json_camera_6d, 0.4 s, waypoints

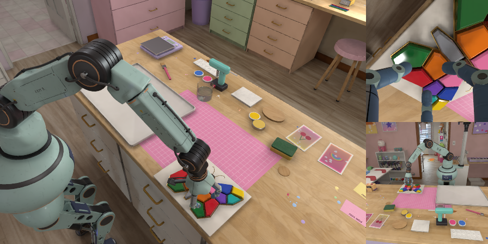R 69 259 920, 15 66 73, 49 -69 53, 53, tips 0 -34 146, 30 17 146, -30 17 147. Base. Camera 891, 2 -70 -71
{"arm": {"position": [0.069, 0.259, 0.920], "rotation": [-0.858, -0.280, 0.432, 0.491, -0.693, 0.527], "gripper": 0.053, "thumb": [0.000, -0.034, 0.146], "index": [0.030, 0.017, 0.146], "middle": [-0.030, 0.017, 0.147]}, "base": [0.000, 0.000, 0.000]}

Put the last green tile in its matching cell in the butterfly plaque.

{"arm": {"position": [0.074, 0.256, 0.923], "rotation": [-0.842, -0.301, 0.448, 0.520, -0.676, 0.522], "gripper": 0.054, "thumb": [0.000, -0.035, 0.147], "index": [0.031, 0.018, 0.147], "middle": [-0.031, 0.018, 0.147]}, "base": [0.000, 0.000, 0.000]}
